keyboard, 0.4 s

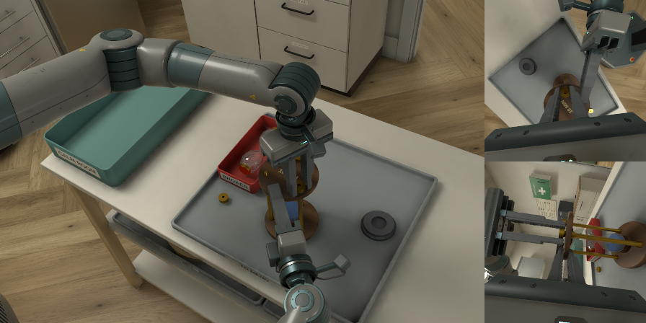R -28 832 620, -18 0 98, -1 100 0, 10. L 23 811 620, 0 100 0, -88 0 -48, 23. Base. Camera 1015, -9 76 65, 99 11 0

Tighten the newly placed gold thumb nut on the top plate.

R> x10 L> e16 x7
